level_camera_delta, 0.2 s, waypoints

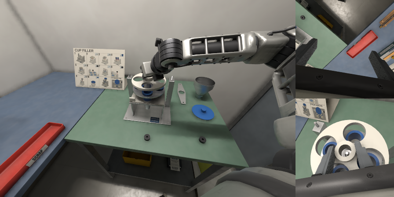R 6 221 434, -28 67 69, 93 0 37, 41. L -262 -17 77, 0 100 0, -93 0 -37, 110. Base. Head -22 40. Camera 458, 0 64 77, 100 0 0

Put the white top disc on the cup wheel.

R500508500500499500490 L500500500 B500500500
